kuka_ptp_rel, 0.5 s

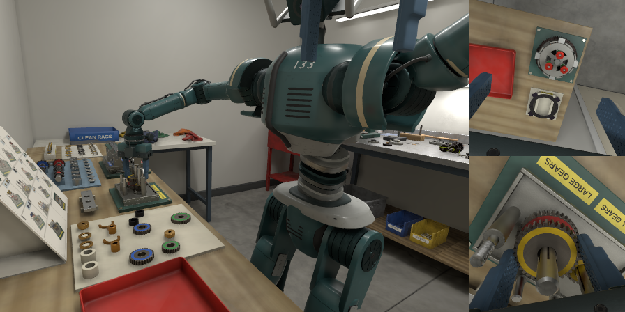R joints 56 86 -75 97 86 -71 -39, 368 -500 69, 0 0 -100, -77 64 0, 62. L joints 5 126 29 117 -43 98 -141, 289 300 433, 0 0 -100, 0 100 0, 110. Torso joints 476. Base. Camera 564 515 379, -50 -83 -23, -86 51 3

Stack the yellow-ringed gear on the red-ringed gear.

R: PTP_REL {A1 -1.11, A2 -0.87, A3 -0.64, A4 -1.01, A5 -0.47, A6 1.70, A7 -0.05}
R: GRIP(52.3)
L: PTP_REL {A1 -0.08, A2 0.06, A3 0.03, A4 -0.03, A5 0.01, A6 -0.04, A7 -0.01}
